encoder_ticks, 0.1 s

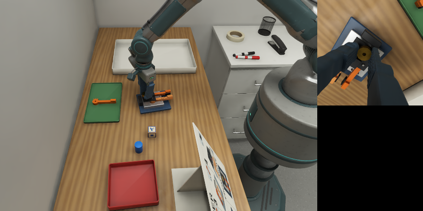R joints -15 51 90 0 38 137, 623 158 65, 1 0 -100, 85 -52 1, 23. Torso joints 252. Base. Camera 282 788 736, 27 -63 -73, -91 -42 3
1877,2631,3068,2043,2486,3607,23,252,0,0,2048

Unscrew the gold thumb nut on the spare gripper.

1873,2635,3058,2045,2492,3331,14,252,0,0,2048
